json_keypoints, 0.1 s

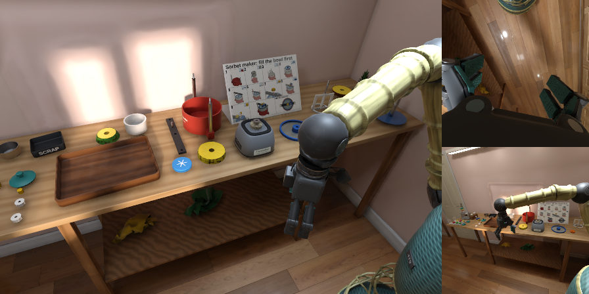R 613 169 280, 0 0 -100, 0 100 0, 112. Base. Camera 687 600 816, 20 -74 -65, -96 -28 2
{"arm": {"points": [612.8, 168.6, 400.4, 612.8, 102.6, 280.4, 612.8, 234.6, 280.4]}, "base": [0.0, 0.0, 0.000]}

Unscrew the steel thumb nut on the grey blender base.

{"arm": {"points": [615.9, 159.5, 399.2, 614.1, 93.5, 279.2, 617.5, 225.5, 279.2]}}
